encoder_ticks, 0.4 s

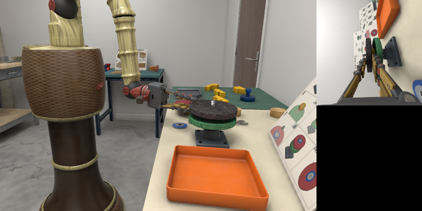R joints 21 42 66 65 1 -80 -90, 703 -267 114, 92 -38 -5, -5 2 -100, 20. Torso joints 386. Camera 800 -1010 324, -27 92 -28, 96 28 0
2291,2524,2798,2788,2057,1137,1025,20,386

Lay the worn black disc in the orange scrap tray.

2291,2535,2801,2775,2057,1110,1026,9,386
